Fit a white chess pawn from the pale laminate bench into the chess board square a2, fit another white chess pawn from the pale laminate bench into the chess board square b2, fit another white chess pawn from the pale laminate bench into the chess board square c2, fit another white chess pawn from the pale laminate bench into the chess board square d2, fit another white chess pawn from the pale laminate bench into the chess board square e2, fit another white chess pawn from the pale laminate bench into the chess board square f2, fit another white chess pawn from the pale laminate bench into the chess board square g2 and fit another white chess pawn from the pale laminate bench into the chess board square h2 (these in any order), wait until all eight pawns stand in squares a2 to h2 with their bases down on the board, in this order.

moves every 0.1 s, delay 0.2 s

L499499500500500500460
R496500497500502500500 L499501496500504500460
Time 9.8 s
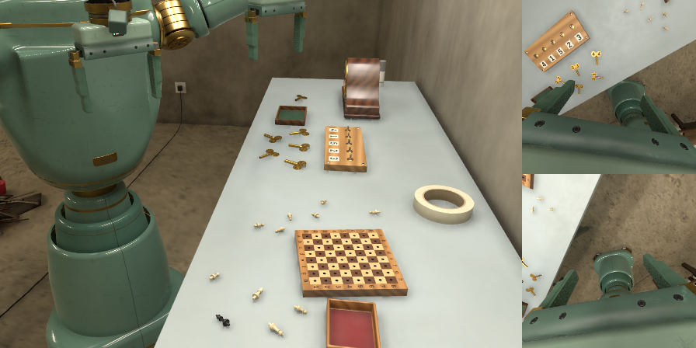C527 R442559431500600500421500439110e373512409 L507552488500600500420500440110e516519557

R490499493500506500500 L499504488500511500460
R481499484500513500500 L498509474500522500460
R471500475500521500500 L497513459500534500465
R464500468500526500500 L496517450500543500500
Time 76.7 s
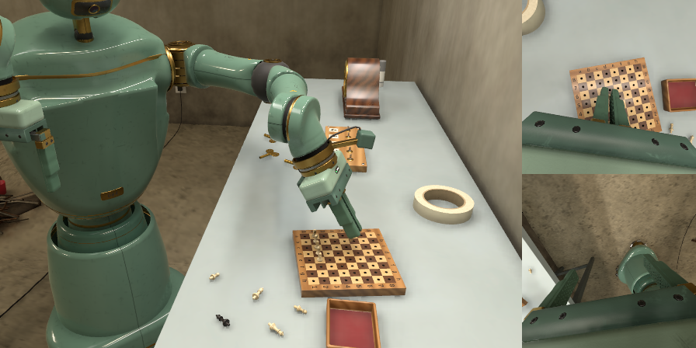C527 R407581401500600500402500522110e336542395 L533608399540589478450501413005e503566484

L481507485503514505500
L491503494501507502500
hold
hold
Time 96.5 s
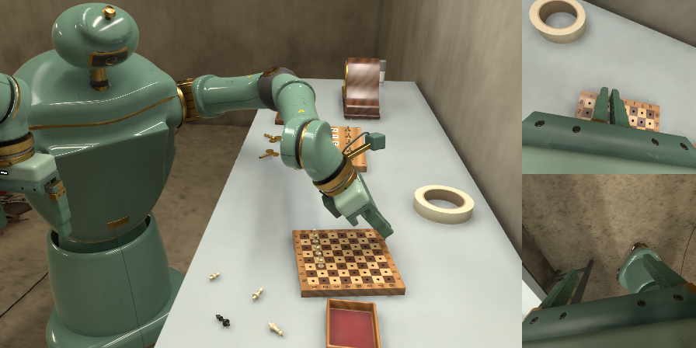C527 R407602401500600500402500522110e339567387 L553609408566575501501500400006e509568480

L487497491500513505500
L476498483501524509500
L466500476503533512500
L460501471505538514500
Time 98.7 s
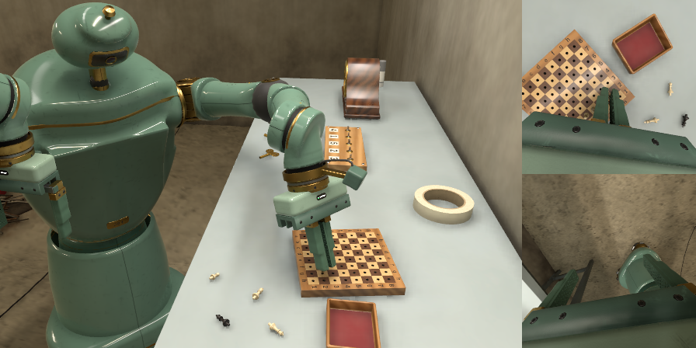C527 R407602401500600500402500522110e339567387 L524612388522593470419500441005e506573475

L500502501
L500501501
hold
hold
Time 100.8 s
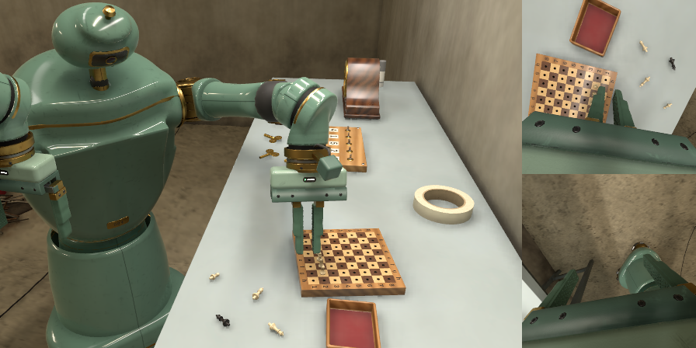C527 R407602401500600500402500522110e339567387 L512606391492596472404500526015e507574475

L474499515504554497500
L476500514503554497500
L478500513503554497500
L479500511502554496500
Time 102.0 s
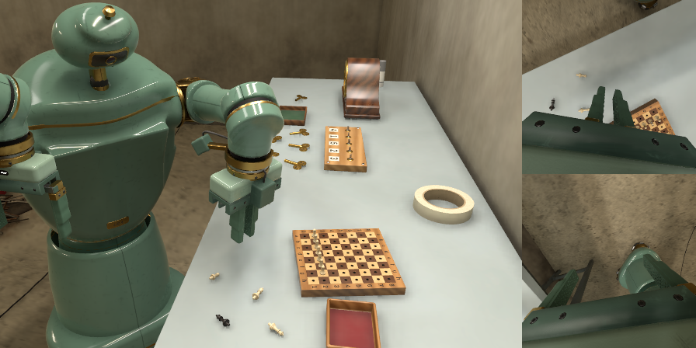C527 R407602401500600500402500522110e339567387 L489606401493599509583500556015e491574464

L489509490495553500500e497511495
L489513489496552501500e496516495
L490513490496547501500
L491512491497539502500
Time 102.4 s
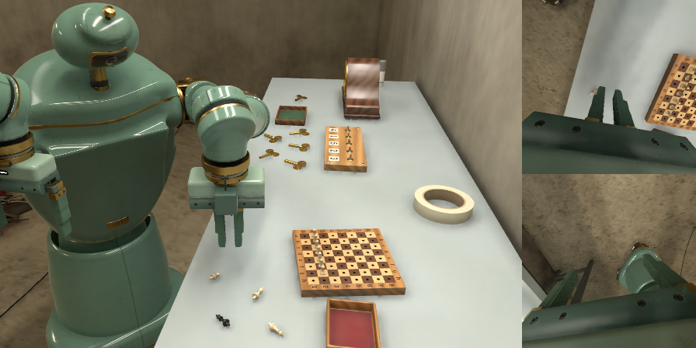C527 R407602401500600500402500522110e339567387 L485609397501600505598500482015e489578463

L494509494498527501500
L496507497499517501500
L497504499499508500500
hold
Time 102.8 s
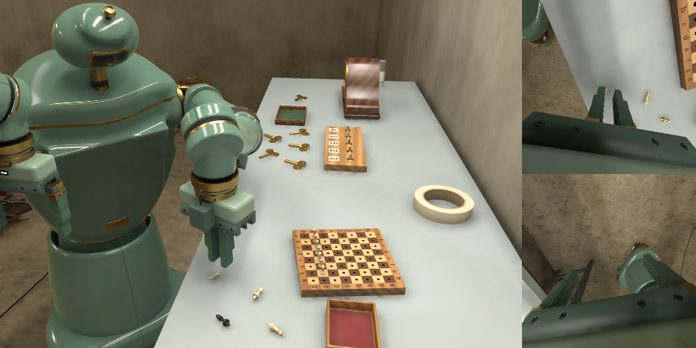C527 R407602401500600500402500522110e339567387 L481614393500600501576500435015e488584461

L500499501
hold
hold
hold
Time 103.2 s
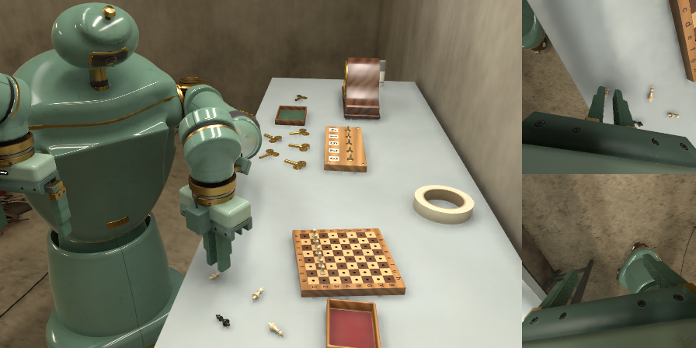C527 R407602401500600500402500522110e339567387 L481615393500600500574500433015e488585461

L500504502
L500509504
L500512503
L500510501
L500506501
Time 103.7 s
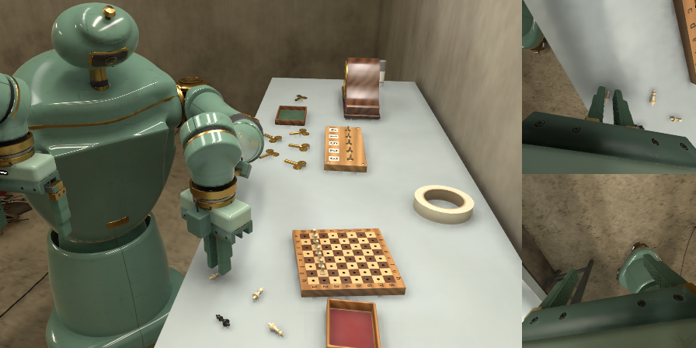C527 R407602401500600500402500522110e339567387 L481618394500600500575500433015e490588462

L500503501
hold
hold
hold
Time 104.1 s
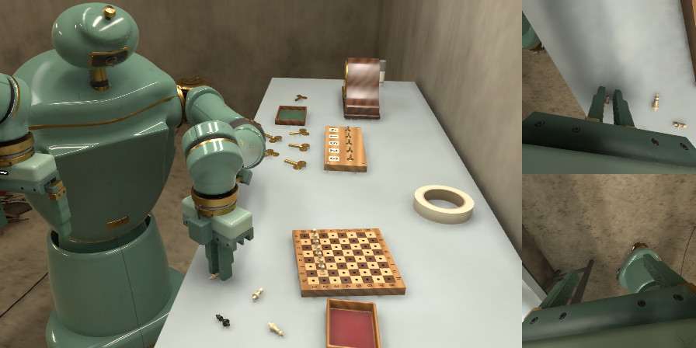C527 R407602401500600500402500522110e339567387 L481620394500600500575500433015e490589462

hold
L499499500
L498498500500500500485
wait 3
L500498501
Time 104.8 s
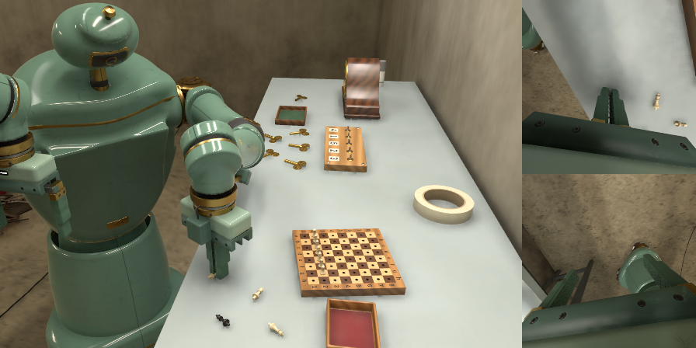C527 R407602401500600500402500522110e339567387 L481619394500600500575500433005e490589462

L500491502
L501483503500497500500
L504478504500488500500
L509476506500478500500
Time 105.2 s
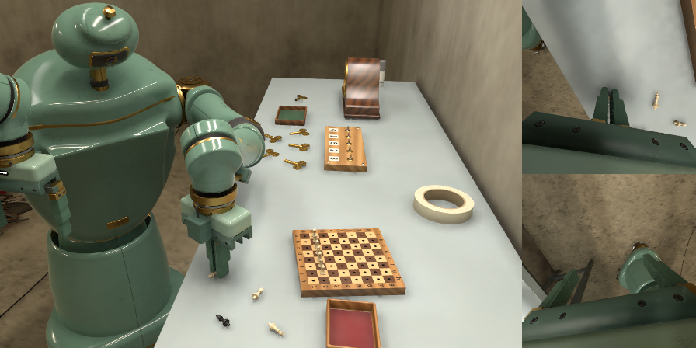C527 R407602401500600500402500522110e339567387 L481617394500600500575500434005e490587462

L515478508500465500500
L520482508500455500500
L521489508500450500500
L522494507500449500500
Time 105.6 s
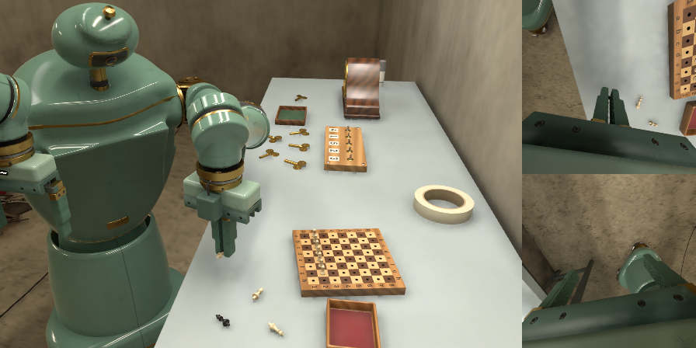C527 R407602401500600500402500522110e339567387 L486608397500600500595500468005e493578465

L522497507500449500500
L521498507499449500500
L521499507499448499500
L522499506500448499500
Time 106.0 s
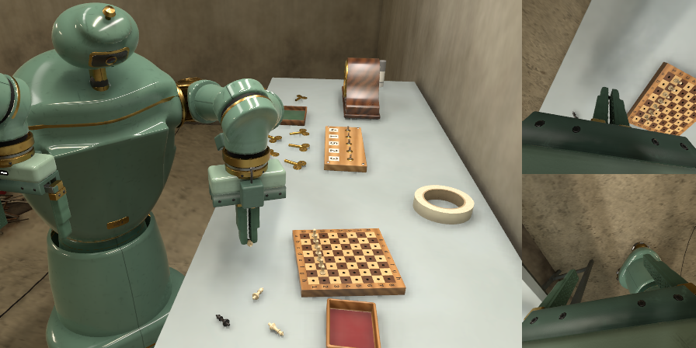C527 R407602401500600500402500522110e339567387 L495606399499600500591500541005e498573469

L522499506500449500500
L522499506500449500500
L523499507500449500500
L523499507500448499500
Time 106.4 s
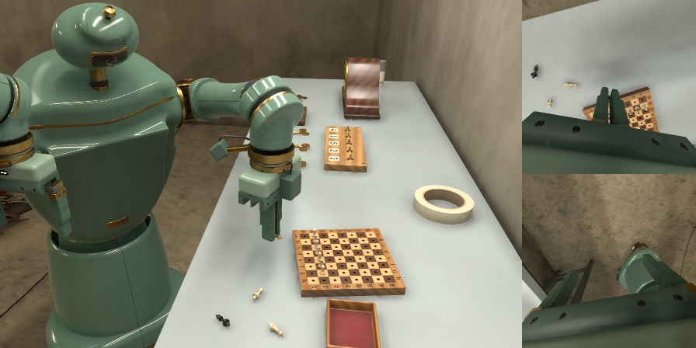C527 R407602401500600500402500522110e339567387 L505606401500600500539500592005e501570472

L523499508500448499500e504492506
L523499507500449500500e502494506
L524498506498449503500e506501506
L525499505495448506500e513505511
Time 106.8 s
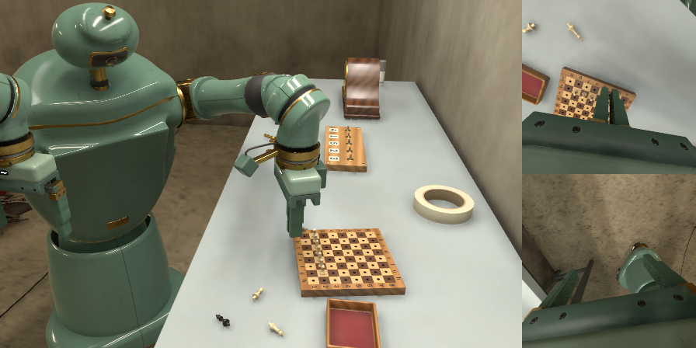C527 R407602401500600500402500522110e339567387 L515606404500600500464500593005e503567474

L528499501490448507500e520503518
L531498497486449507500
L534499495484448504500
L536499494483448502500
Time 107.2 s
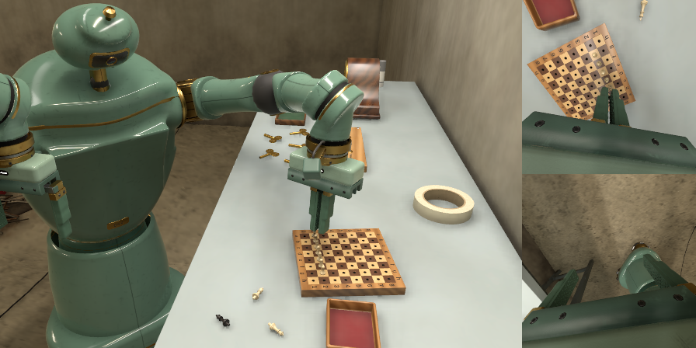C527 R407602401500600500402500522110e339567387 L526606405495599488410501543005e510569480

L534498497483449498500
L532497502483449495500
L530498505484449492500e510487524
L528500507486449489500e499482511
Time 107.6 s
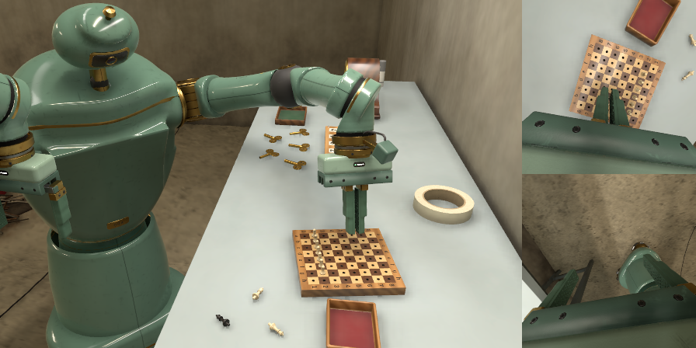C527 R407602401500600500402500522110e339567387 L542606403516592465408501460005e518567493

L527502508489449487500
L525504509491450486500
L523507508494455486500
L519507507497463487500
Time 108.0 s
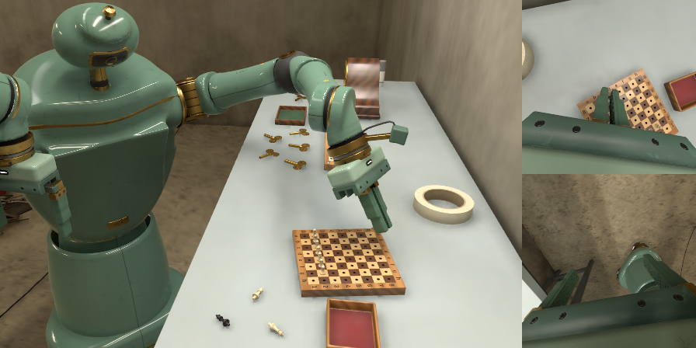C527 R407602401500600500402500522110e339567387 L554607406554581476459500409005e515562492

L512506505499474490500
L506505504500483493500e488515479
hold
hold
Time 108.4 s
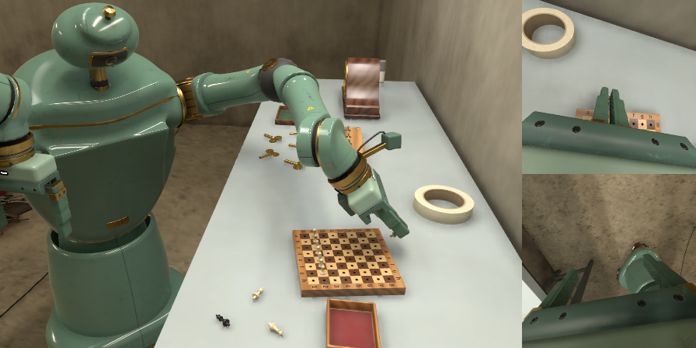C527 R407602401500600500402500522110e339567387 L560610408569572498497500400005e508566480

L499499500500500500500
hold
hold
L500499501
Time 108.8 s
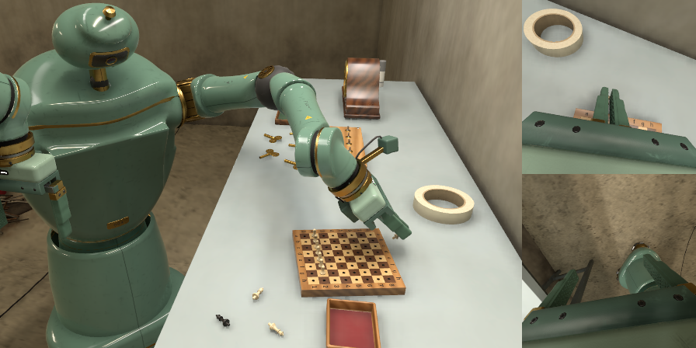C527 R407602401500600500402500522110e339567387 L560610408571571501502500400005e508567479

L500500501500500500509
L499505501
L498511501
L497511501500500500509
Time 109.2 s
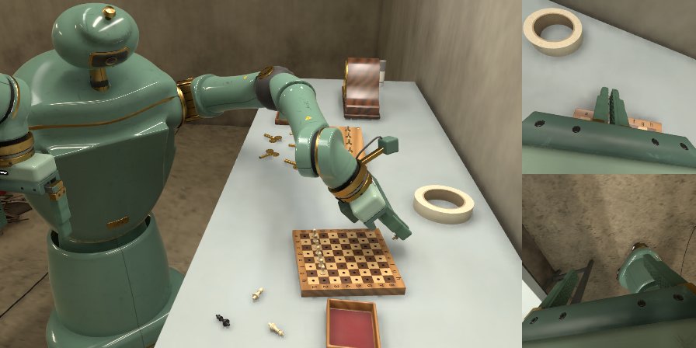C527 R407602401500600500402500522110e339567387 L560611408571571501502500400005e508568479

L496507501
L495502501
L494499500
L493496500
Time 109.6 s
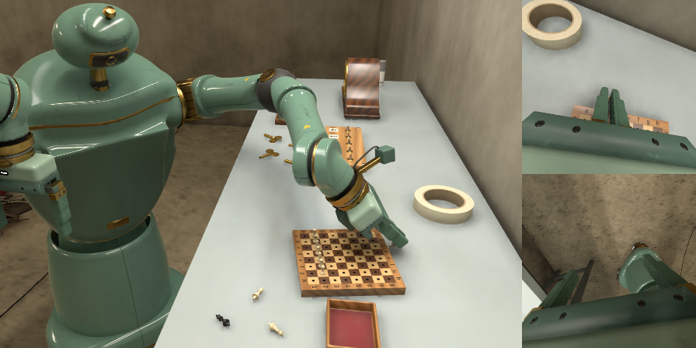C527 R407602401500600500402500522110e339567387 L559615408571571501502500400005e508568479

L493494500
L492493501500500500509
L492493501
L492493500500499501500
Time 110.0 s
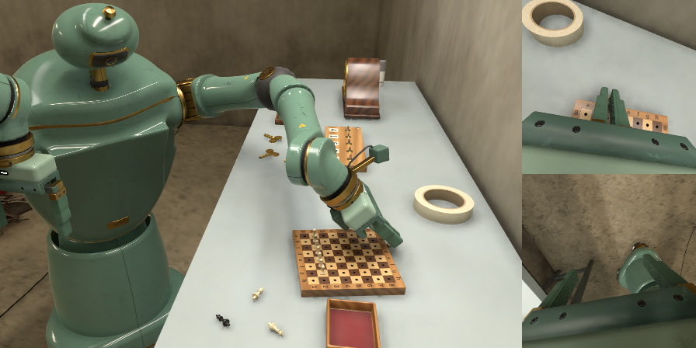C527 R407602401500600500402500522110e339567387 L557614408571571501502500400006e508567480

L492493500500500502500
L493492500500500504500
L496492501500500506500
L497495500500500505500
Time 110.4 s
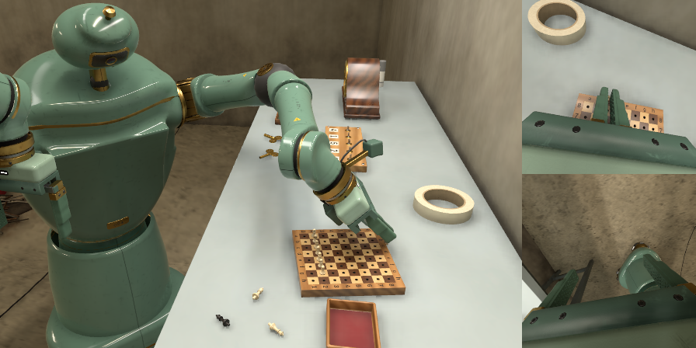C527 R407602401500600500402500522110e339567387 L553611408569572501502500400006e507565480

hold
hold
L500498501
hold
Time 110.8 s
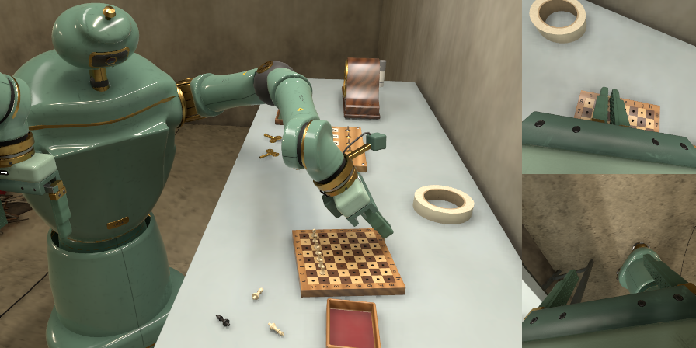C527 R407602401500600500402500522110e339567387 L552610408565576501502500400006e507565479

L500499501
L499499500500501500490
L494498495500505502500
L487497489500512504500
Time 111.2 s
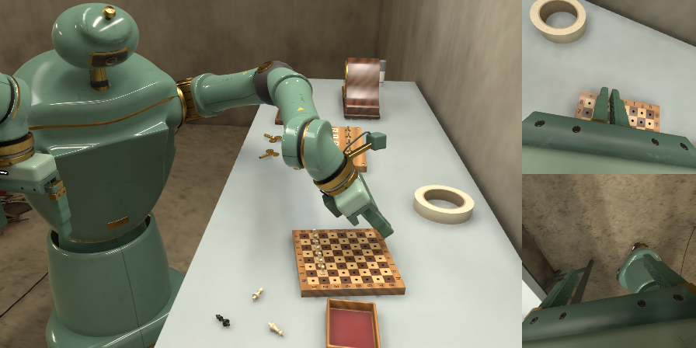C527 R407602401500600500402500522110e339567387 L552609408565576501501500400006e507565480

L476498480501523508500
L466500471502533511500
L460501465504539513500
L459501464506540513500
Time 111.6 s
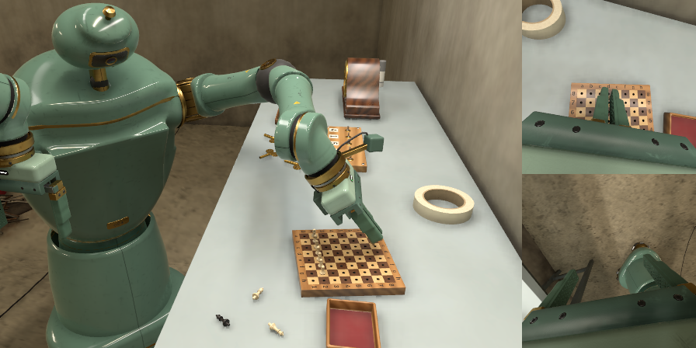C527 R407602401500600500402500522110e339567387 L541609398552583481464501407005e509565481

L462501468506536511500
L468502473506530509500
L477503482504521506500
L486504489503513503500
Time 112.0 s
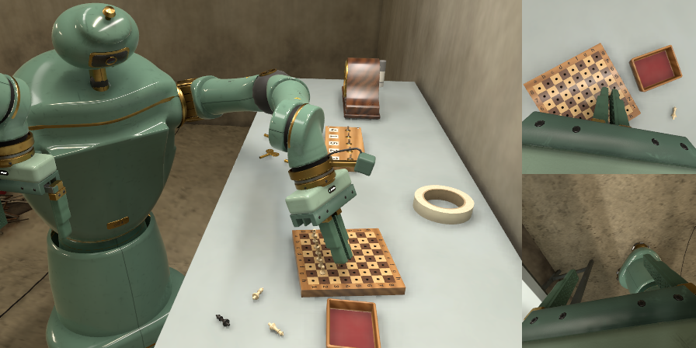C527 R407602401500600500402500522110e339567387 L528610387528591470427500432005e504570474

L494502495501506501500
L497501499500502500500
L499499501
hold
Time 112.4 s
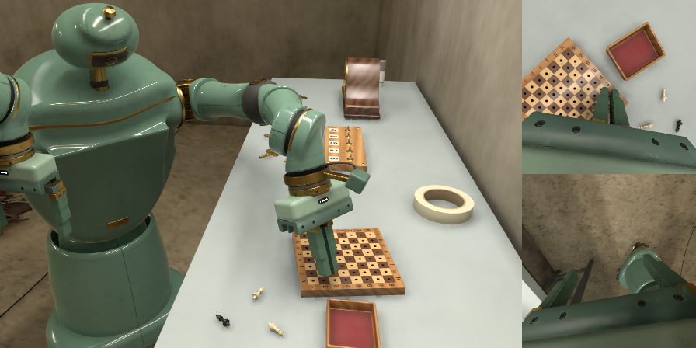C527 R407602401500600500402500522110e339567387 L524611384522593470419500441005e501572471

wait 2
L500500500
L500501500
L500502500
L500502500
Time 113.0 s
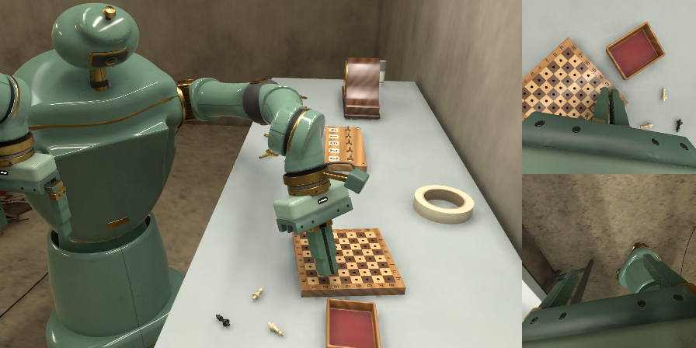C527 R407602401500600500402500522110e339567387 L524611384522593470419500441005e501572471

L500502500
hold
hold
L500500501
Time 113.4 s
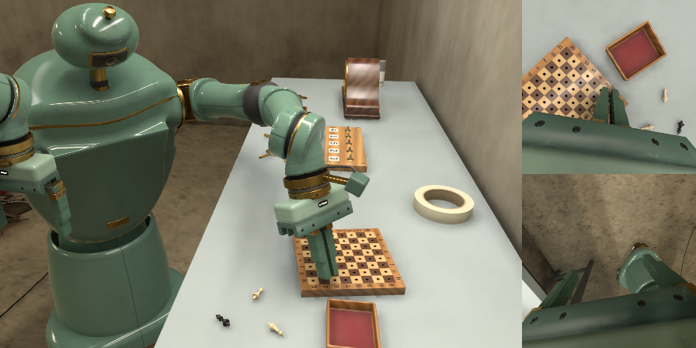C527 R407602401500600500402500522110e339567387 L524612383522593470419500441005e501573471

hold
hold
hold
L499501501
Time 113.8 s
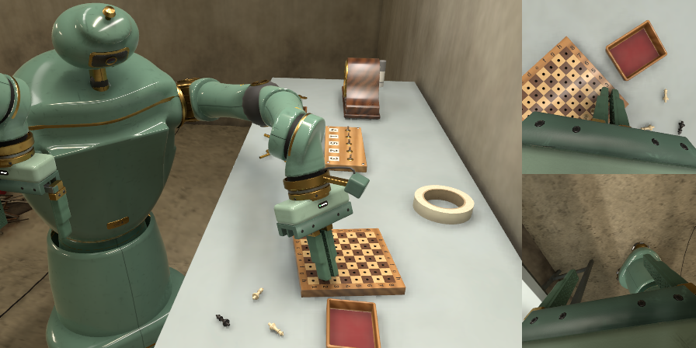C527 R407602401500600500402500522110e339567387 L524613383522593470419500441005e501573471

L499503501500500500514
L500503501500500500510
hold
hold
L499498500
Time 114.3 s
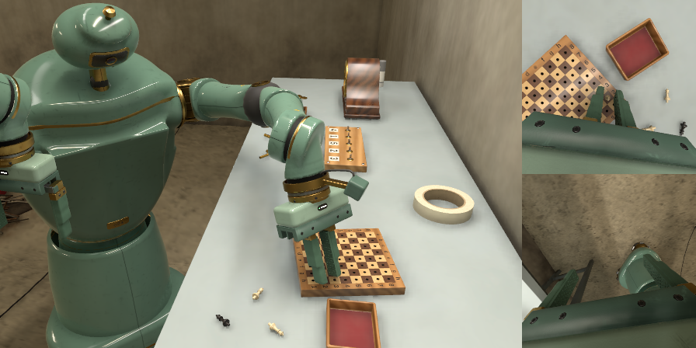C527 R407602401500600500402500522110e339567387 L524614383522593470419500441015e502573471

L499491500
L498484501
L494483505e501488504
L488485509e507485509
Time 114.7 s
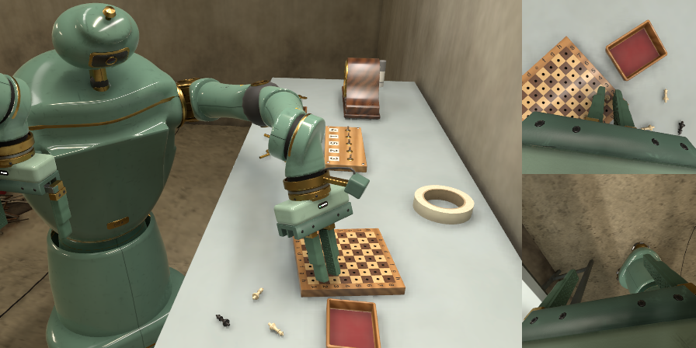C527 R407602401500600500402500522110e339567387 L524611383522593470419500441015e501572471

L478482517501500501500e512480518
L469476524e514477521
R499499501 L463471529502500501500e510473523
L462471529
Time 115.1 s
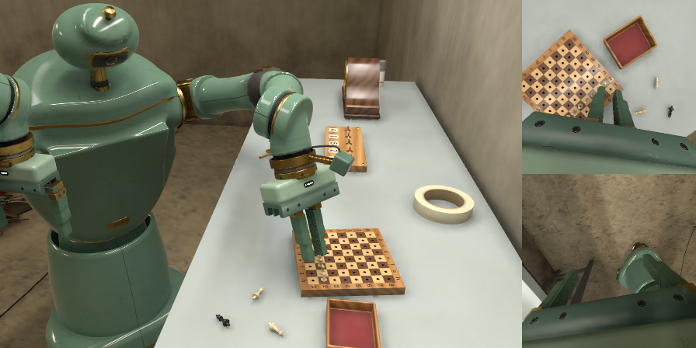C527 R407602401500600500402500522110e339567387 L515603390522593470419500441015e505564478

L465474526502500502500
L471478522
L479484515
L487490510
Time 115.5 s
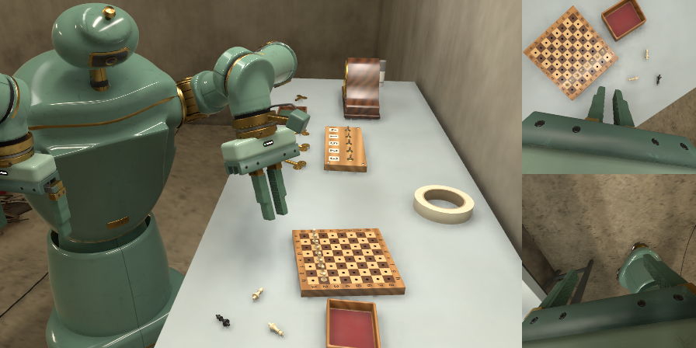C527 R407602401500600500402500522110e338567387 L501593401521594472419500441015e507554486

L494495505
hold
hold
hold
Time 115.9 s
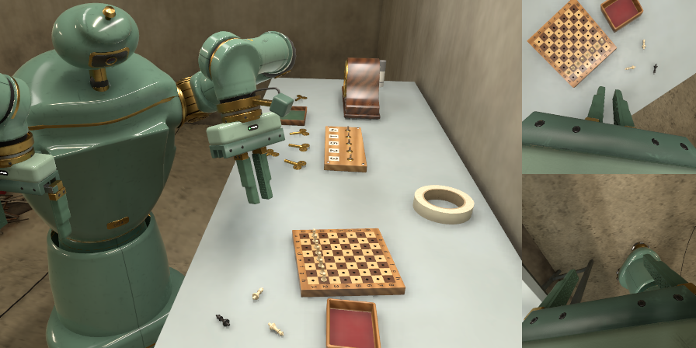C527 R407602401500600500402500522110e339567387 L498590403521594472419500441015e506552487

hold
hold
hold
hold
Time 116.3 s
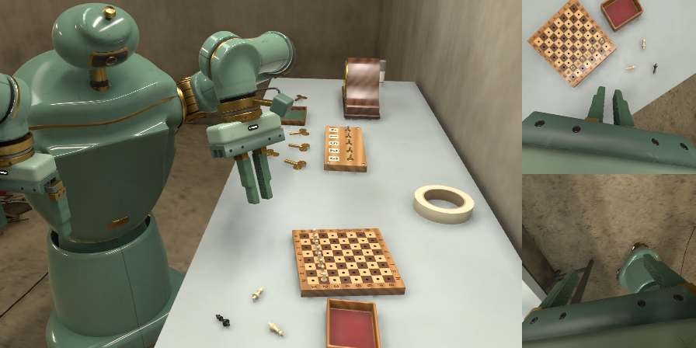C527 R407602401500600500402500522110e339567387 L498590403520594472419500441015e506552487

hold
hold
hold
hold
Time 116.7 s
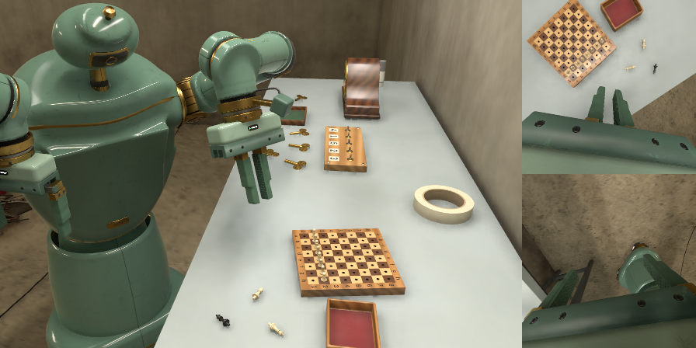C527 R407602401500600500402500522110e338567387 L498590403520594472419500441015e506552487

hold
hold
hold
hold
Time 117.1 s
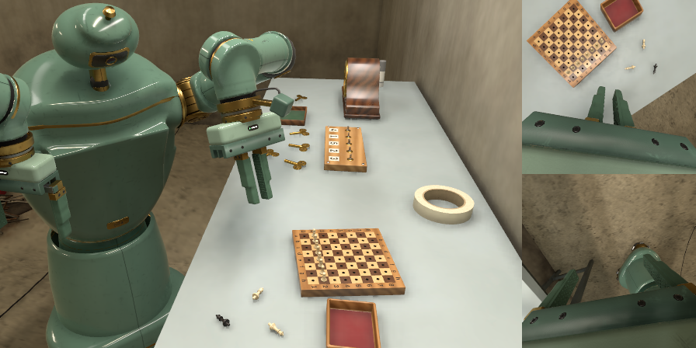C527 R407602401500600500402500522110e338567387 L498590403520594472419500441015e506552487

hold
hold
hold
hold
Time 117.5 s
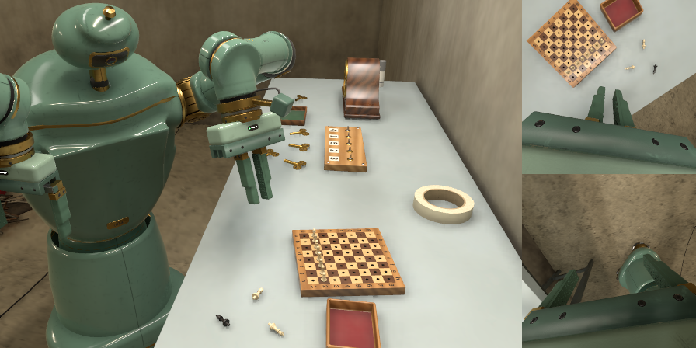C527 R407602401500600500402500522110e338567387 L498590403520594472419500441015e506552487

done
